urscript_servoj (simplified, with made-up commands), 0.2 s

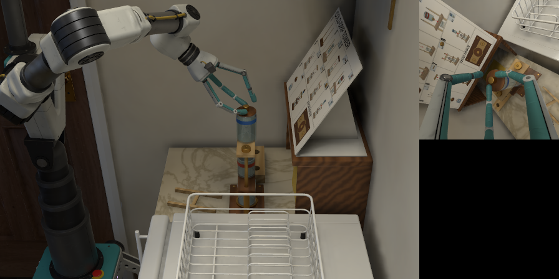R joints 139 29 -123 110 -101 60 84, 633 -62 369, 70 0 -71, -71 0 -70, 33, tips 0 -23 199, 19 12 199, -19 11 199. Torso joints 322. Base. Camera 648 -1399 1134, -8 83 -55, 100 6 -4
servoj([2.4262, 0.5021, -2.1410, 1.9119, -1.7662, 1.0416, 1.4576])
rq_move(207)
set_thumb([0.000, -0.023, 0.199])
set_index([0.019, 0.012, 0.199])
set_middle([-0.019, 0.011, 0.199])
set_torso([0.322])
set_base([0.000, 0.000, 0.0000])

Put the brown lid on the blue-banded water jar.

servoj([2.4431, 0.5095, -2.1339, 1.9274, -1.7528, 1.0531, 1.4566])
rq_move(196)
set_thumb([0.000, -0.029, 0.199])
set_index([0.025, 0.015, 0.199])
set_middle([-0.025, 0.014, 0.199])
